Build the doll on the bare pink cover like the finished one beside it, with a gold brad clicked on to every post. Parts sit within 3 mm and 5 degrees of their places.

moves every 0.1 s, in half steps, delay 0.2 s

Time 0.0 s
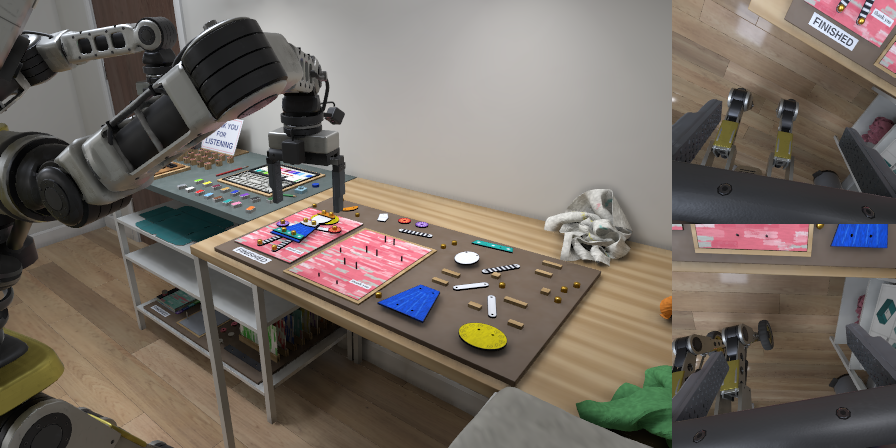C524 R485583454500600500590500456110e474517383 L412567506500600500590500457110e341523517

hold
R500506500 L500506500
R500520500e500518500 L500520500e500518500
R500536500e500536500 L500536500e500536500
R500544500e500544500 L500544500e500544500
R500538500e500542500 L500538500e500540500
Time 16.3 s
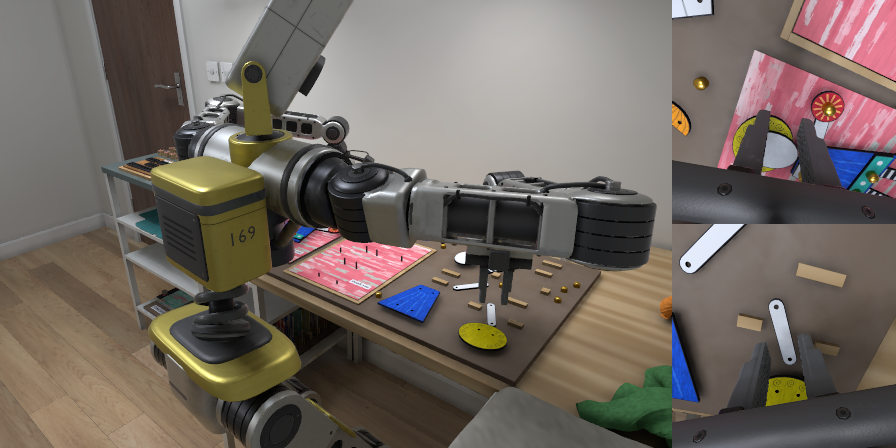C524 R568631448500600501597500476027e574562378 L496628557500600500449500414027e425564566

R500502498
hold
hold
R500510500
R500520500
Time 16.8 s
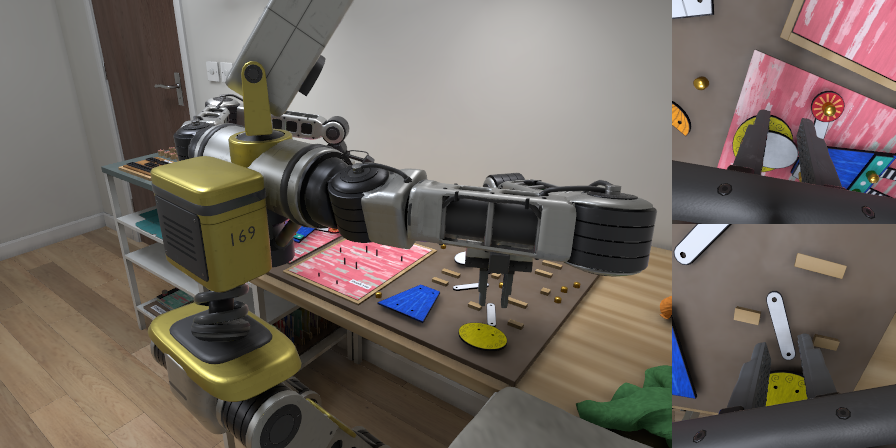C524 R568631447500600501597500476027e573562376 L496628557500600500449500414027e425564566

R500530500e504498509
R500532500
R500526502
R500518500 L500500500
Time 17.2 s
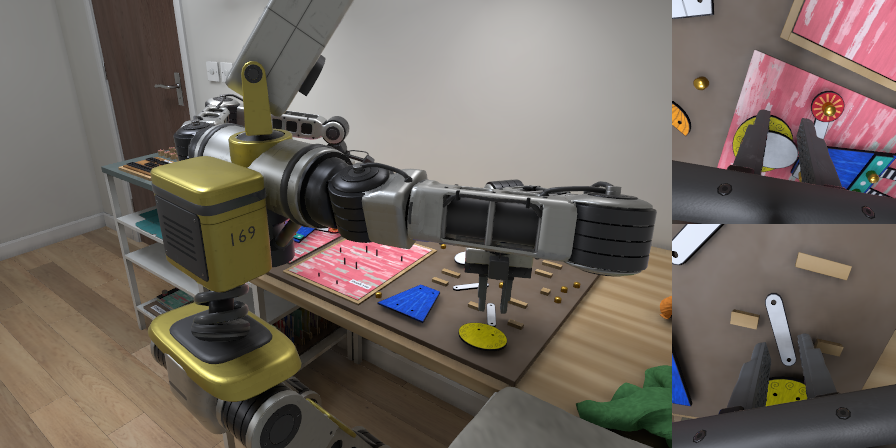C524 R568635447500600500597500476027e574563377 L496628557500600500449500414027e425563566

hold
R500504500
hold
hold
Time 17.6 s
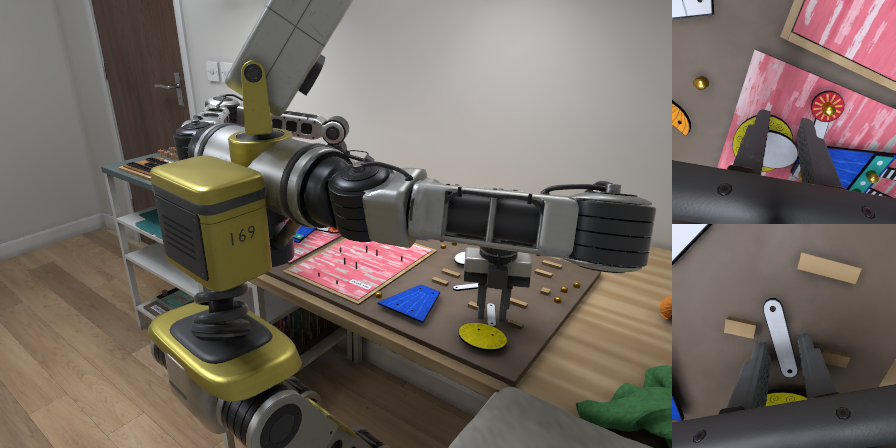C524 R568639447500600501597500476027e574563378 L496628557500600500449500414027e425563566

R500504500500500500483
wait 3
R500498500
R500486500
R496472503500496500500
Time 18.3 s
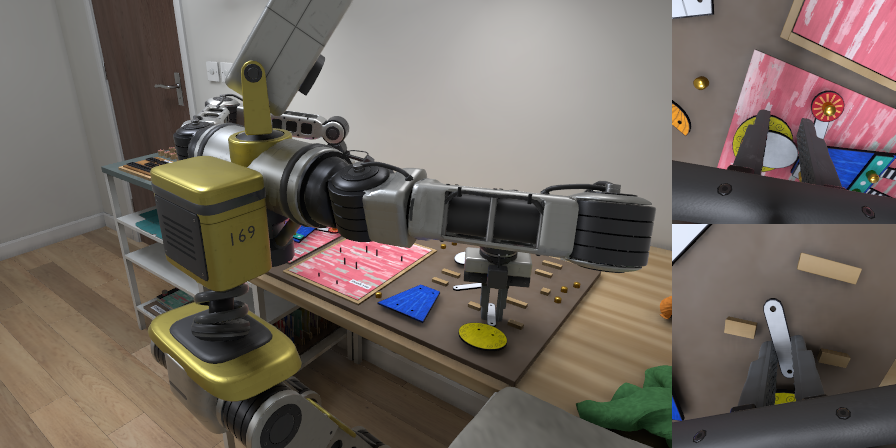C524 R568639447500600500597500476015e574563378 L496628557500600500449500414027e425563566

R493460507500492500500
R482460524500484500500
R464468546498468500500
R448478567498452500500
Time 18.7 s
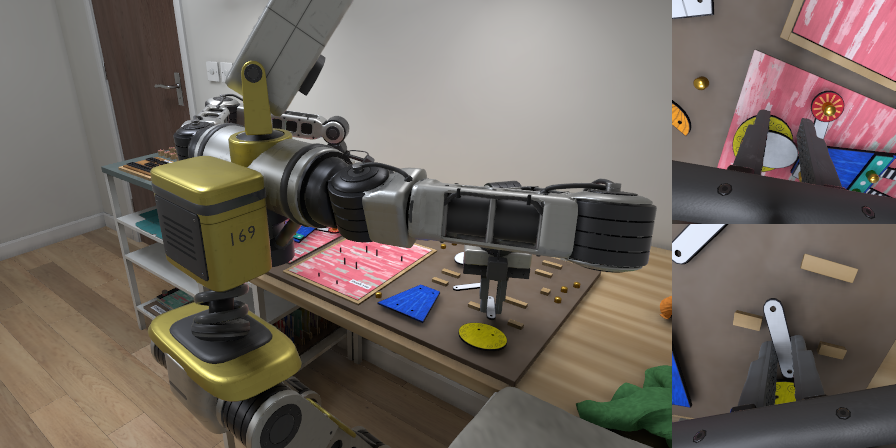C524 R567633448500600501598500478015e574562378 L496628557500600500449500414027e425563566

R438488580500442500500e533470606
R433494585502438502500e524472620
R432498587500438502500e516478623
R432498589500438500500e507488625
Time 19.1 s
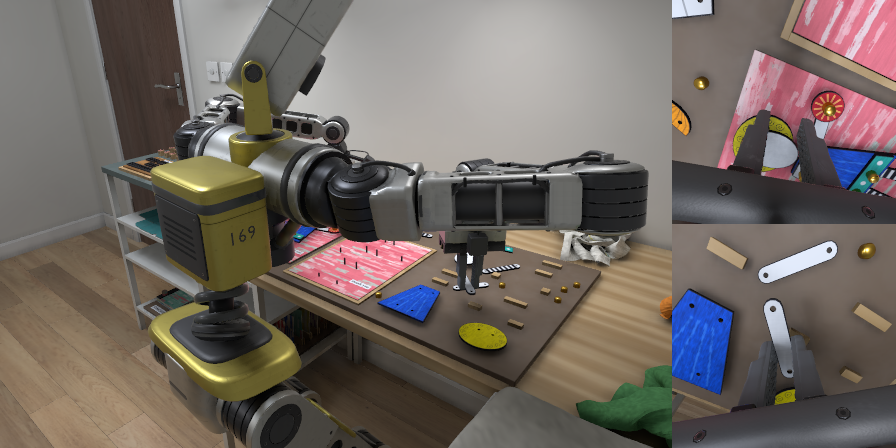C524 R557628461500600500599500511015e580557395 L496628557500600500449500414027e425563566

R432500587502436500500e491492628
R432502587502438500500
R434506587500438502500
R440510577500444502500
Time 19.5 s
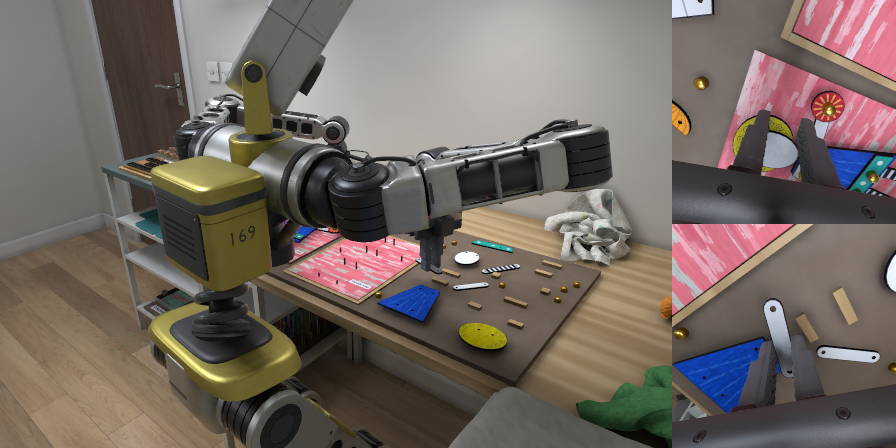C524 R542628480500600500584500555015e581553422 L496628557500600500449500414027e425563566

R451512563502454500500
R466510544502468500500
R480508524502484500500
R494504509500494500500
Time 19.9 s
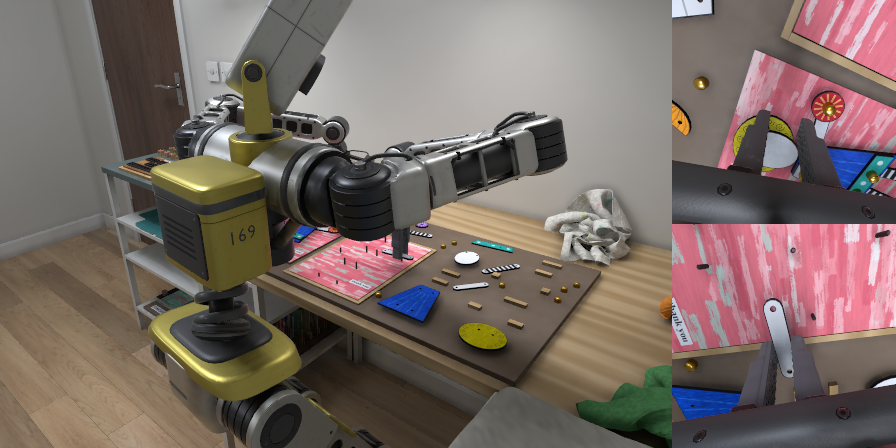C524 R529630496500600500555500584015e575555444 L496628557500600500449500414027e425563566

R498502502500498500500
hold
R500500500
hold
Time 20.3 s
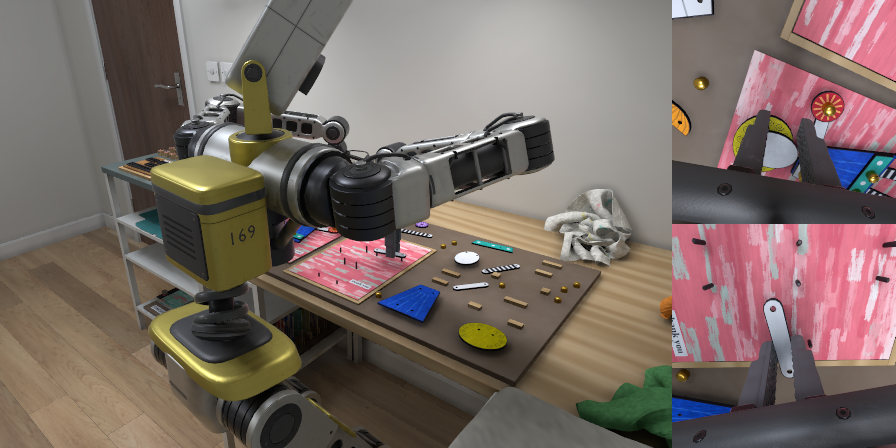C524 R527631499500600500548500588015e573557448 L496628557500600500449500414027e425563566

R503500504
R502502512
R502504520
R502504528e489498518
R501504526
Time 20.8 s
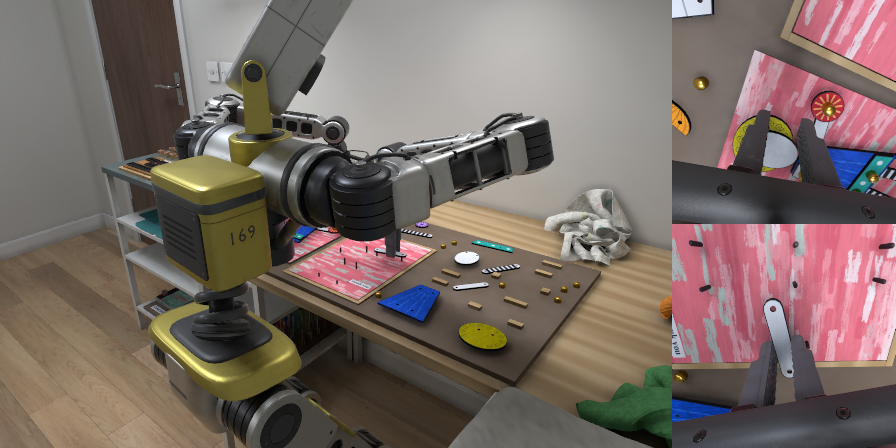C524 R527631501500600500548500588015e573557449 L496628557500600500449500414027e425563566

R502504520
R502504510
R501506504
R498510500
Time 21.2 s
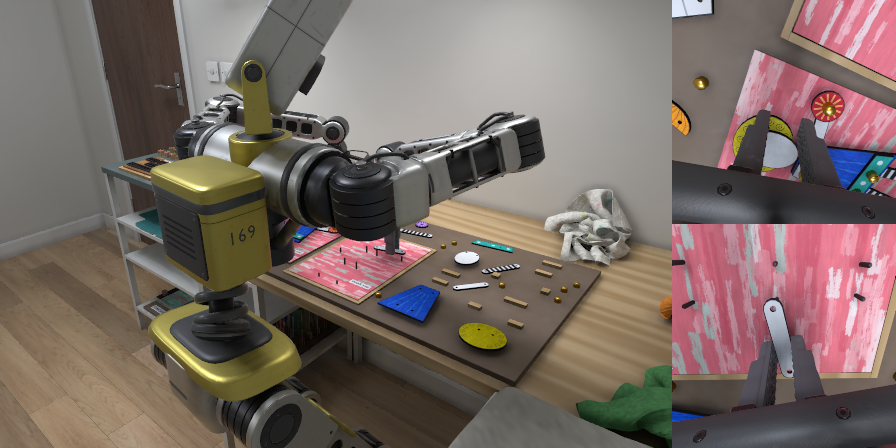C524 R527632506500600500548500588015e571557452 L496628557500600500449500414027e425563566

R500512500
R500510500
R500506500
R500504500
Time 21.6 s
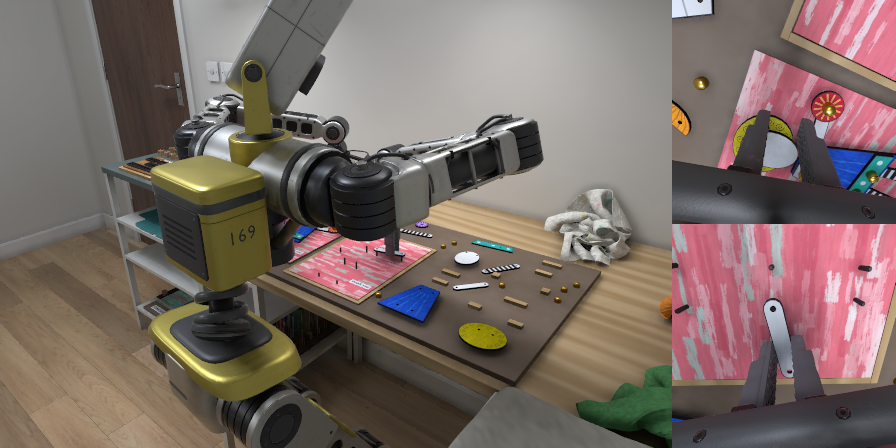C524 R527634506500600500548500588015e571558453 L496628557500600500449500414027e425563566

hold
hold
hold
R500504500
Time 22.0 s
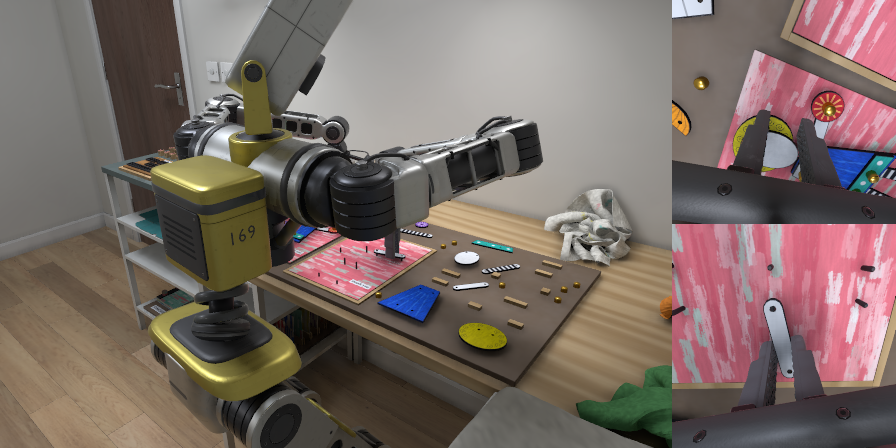C524 R527635506500600500548500588015e571559453 L496628557500600500449500414027e425563566

R500510500
R500512500
R500510500
R500506500
R500504500500500500510
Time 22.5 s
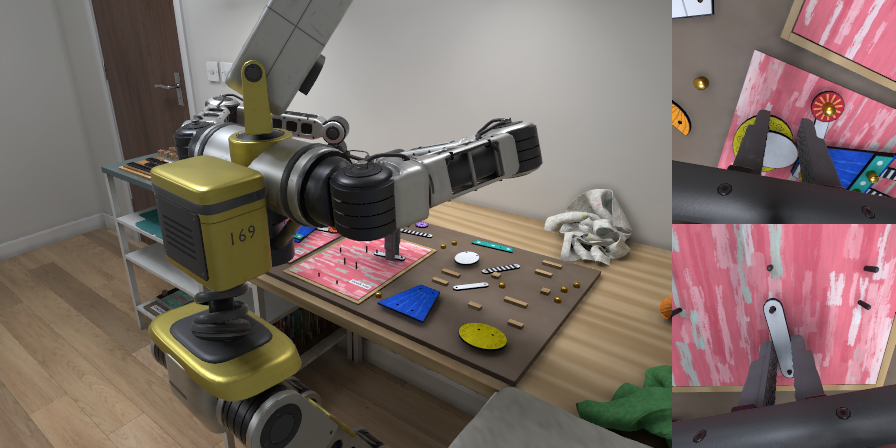C524 R527636506500600500548500588015e571560453 L496628557500600500449500414027e425563566

R500502500500500500507
hold
hold
R500500500
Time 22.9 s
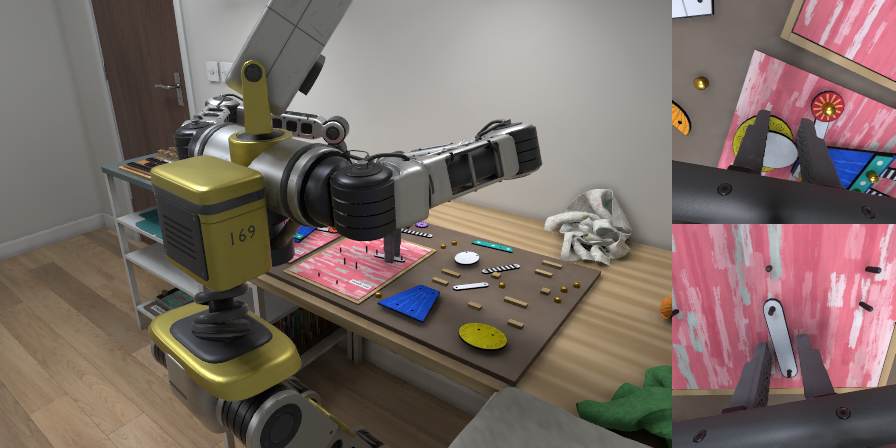C524 R527637506500600500548500588023e571560453 L496628557500600500449500414027e425563566

R500490500
R500478500
R500468500 L506498499
R502464500 L517498495
R508466498500496500500 L540496488
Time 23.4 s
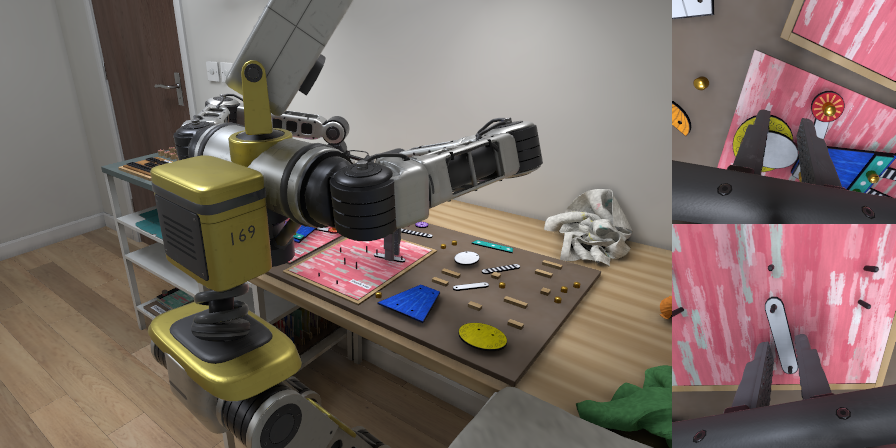C524 R527635506500600500548500588022e571559453 L496628557500600500449500414027e425563566

R516474497500494500500 L564496481
R539484490500486500500 L583498477
R564492485500476500503e522496457 L595498473
R584498481500470500500e526494444 L600498472
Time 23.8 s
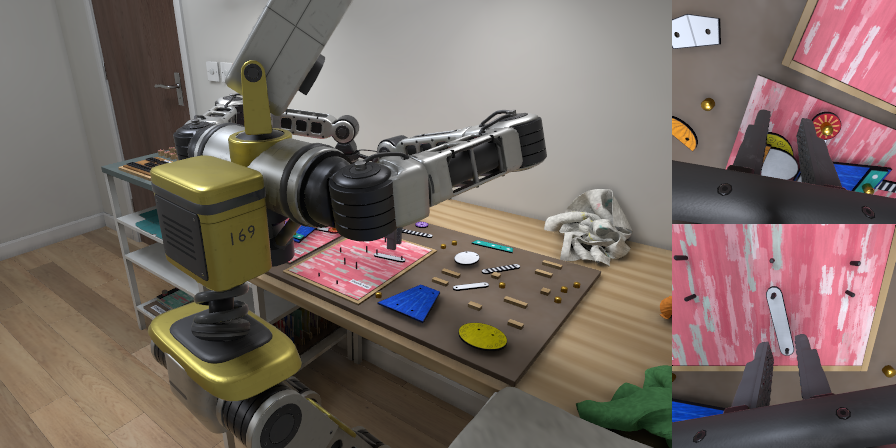C524 R530628506500600500545500589022e573556449 L507627554500600500449500414027e438564566

R594500479500466500500 L598500472
R596500479500464500500 L596504473e595500465
R597500476500464500500 L593508475502500500500
R597500476500464500500 L580510480
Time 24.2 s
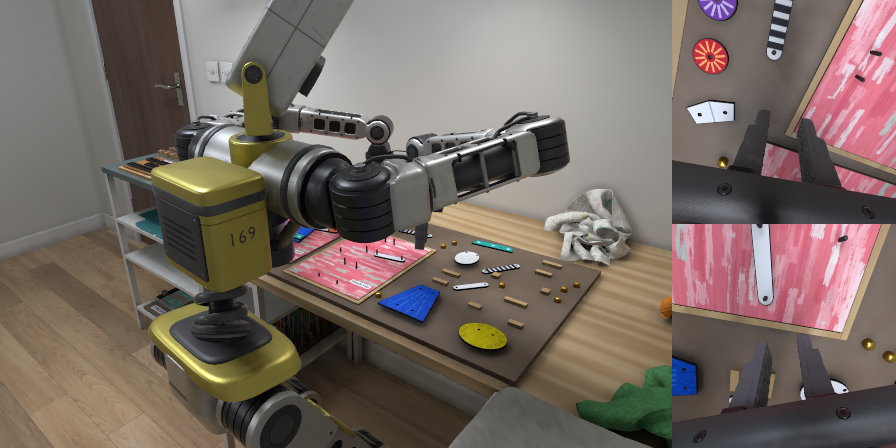C524 R548627502500600500523500597025e578556436 L528627548500600499449499414027e460564560

R598502478500462500503 L562514484
R596504479500462498500 L537510491
R592508480500466498500 L517506495
R578510482500470498500e504504479 L506502499
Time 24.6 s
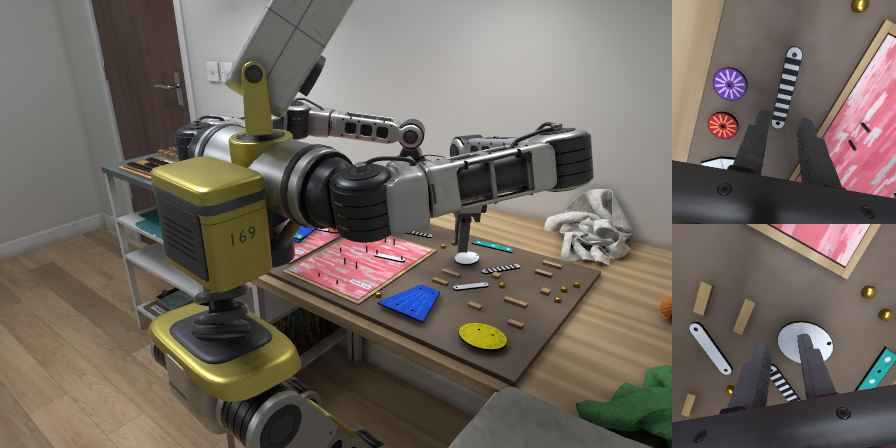C524 R569627497499600500496500600028e581558426 L544629544500600500449500414027e473566553

R560512486500476500500
R537510491500486500500
R520508496500494498500
R508502500500496498500
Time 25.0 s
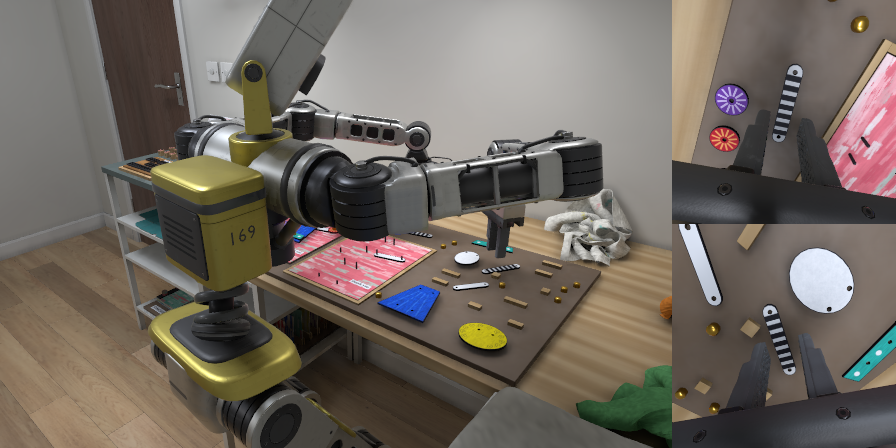C524 R583629494500600500477500597028e582559423 L545630544500600500449500414027e474566552

hold
hold
hold
L500502500
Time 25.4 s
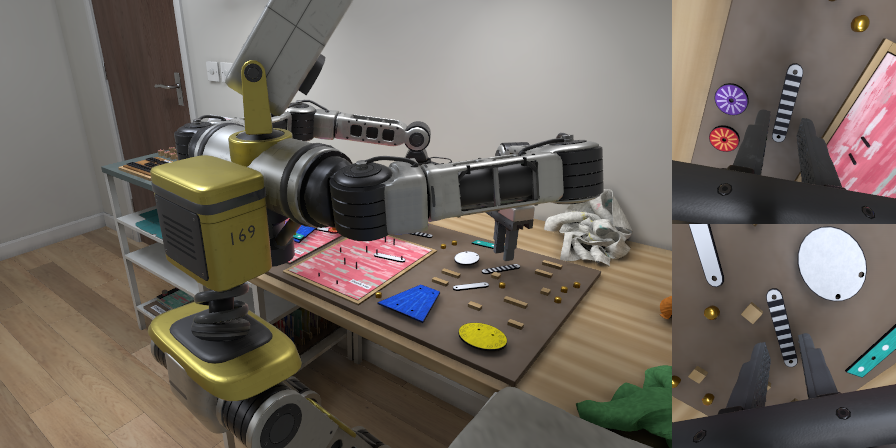C524 R586630493500600500474500597028e582560423 L545630544500600500449500414027e474566552

R500502500e500492500 Le500492500
Re500484502 Le502486500
Re501482504 Le504484497
Re501482504 Le504486497
Re499480504 Le503484495
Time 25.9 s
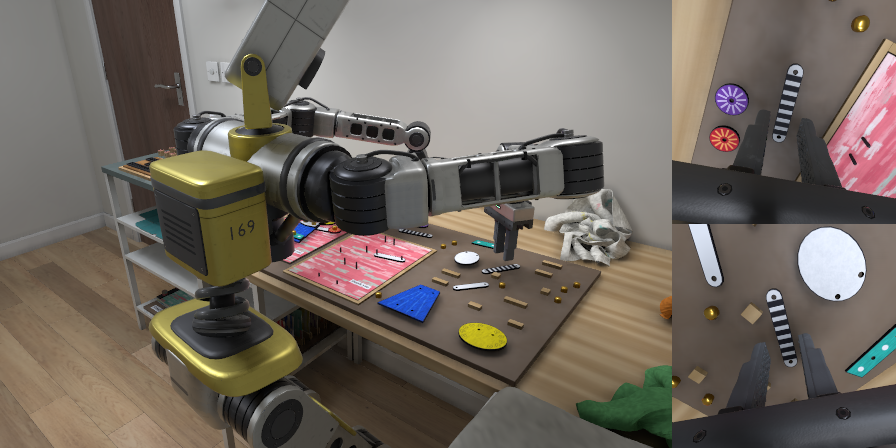C524 R586630493500600500474500597028e582558423 L545630544500600500449500414027e474565552

Re499480504 Le503484495
R498500500 L500500500
Re499484504 Le504486497
R500498500e500486502 L500500500e504486497
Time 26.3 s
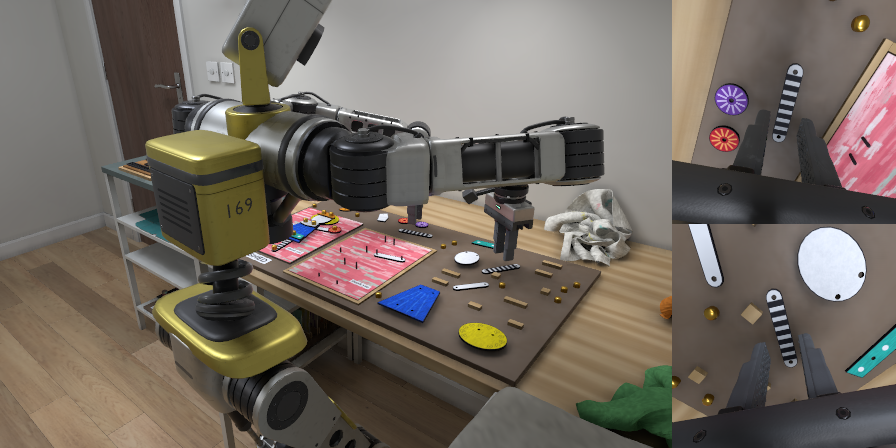C524 R586630493500600500474500597028e582554425 L545630544500600500449500414027e474561551

Re500492498
hold
hold
R500500500
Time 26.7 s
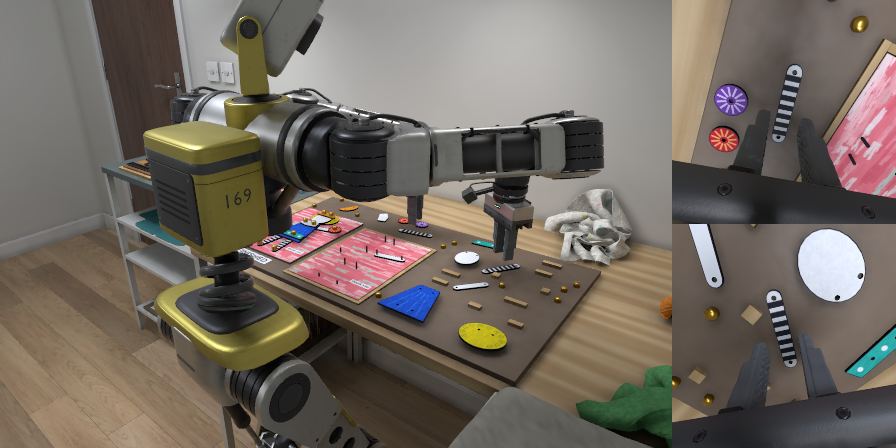C524 R586630493500600500474500597028e582552425 L545630544500600500449500414027e475559551

hold
hold
R500506498
R498518498
R498530498
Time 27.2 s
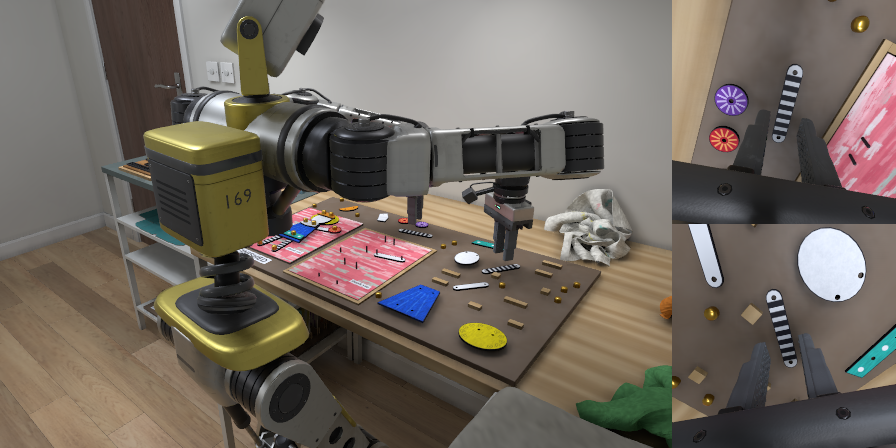C524 R586630493500600500474500597028e582552425 L545630544500600500449500414027e475559551

R500536500
R500532500
R500524500
R500512500
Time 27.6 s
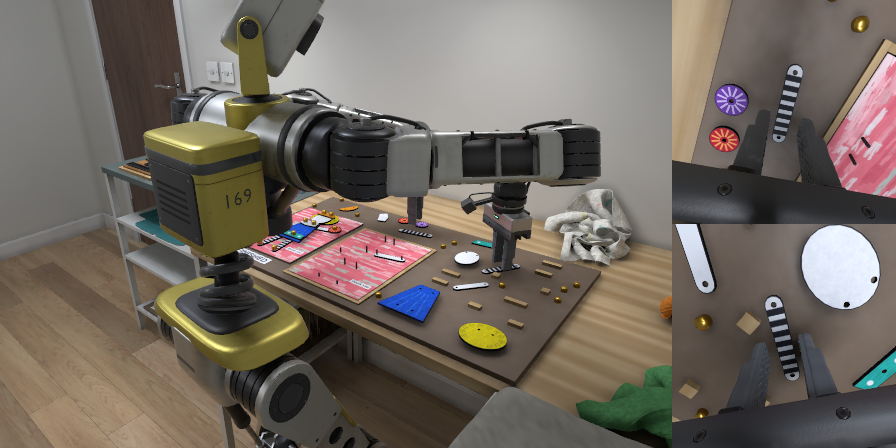C524 R586637493500600500474500597028e581555426 L545630544500600500449500414027e475559551

hold
hold
R500504500500500500482
hold
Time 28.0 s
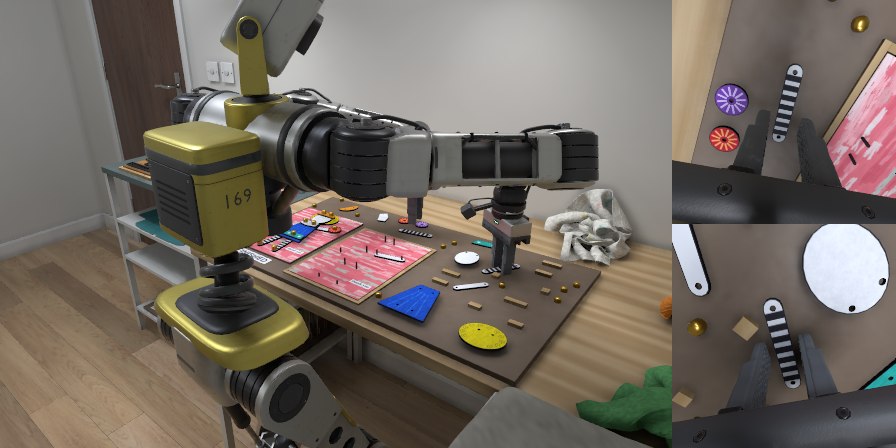C524 R586639493500600500474500597028e581557426 L545630544500600500449500414027e475559551

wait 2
R500500500
R500490500e500488502
R498476498
R492460500500498500500
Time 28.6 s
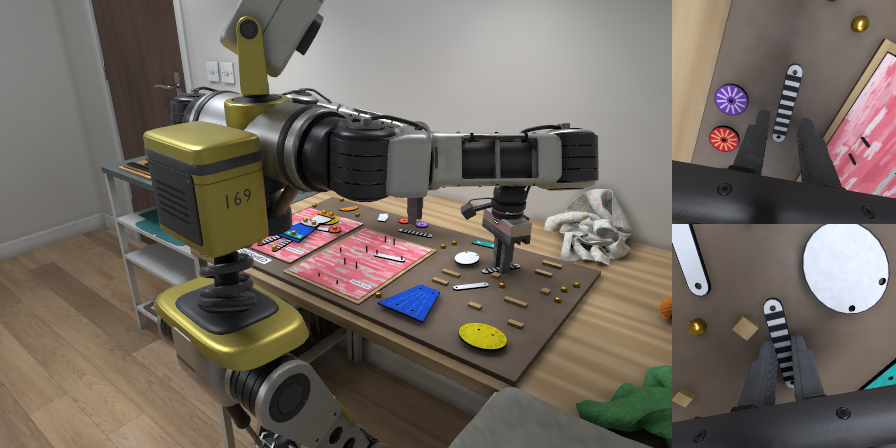C524 R586639493500600500474500597015e581557426 L545630544500600500449500414027e475559551

R481456498500494500500
R457460498500490500500
R430470496500484500500
R409482496500478500500
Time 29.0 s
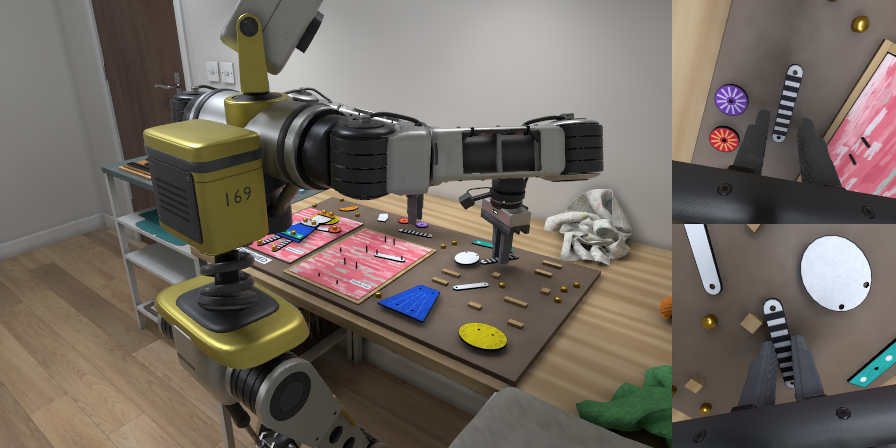C524 R584631493500600500472500596015e582552425 L545630544500600500449500414027e475559551

R401492495500476500500e496488513
R397498496498476502500e495490525
R395500494498474502500
R395500494500474500500
